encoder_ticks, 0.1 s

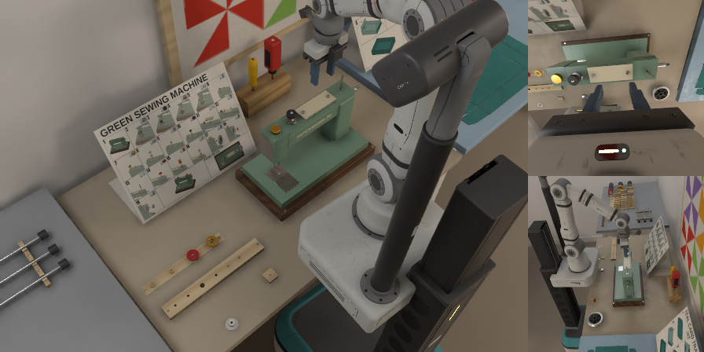R joints 12 -2 125 0 57 -16, 407 -72 1117, 0 0 -100, 7 -100 0, 47. Torso joints 542. Base. Camera -357 694 2079, 49 -37 -79, -60 -80 0
2180,2027,3474,2046,2691,1868,47,542,0,0,2048

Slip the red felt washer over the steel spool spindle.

2062,2017,3502,2051,2675,1983,47,542,0,0,2048
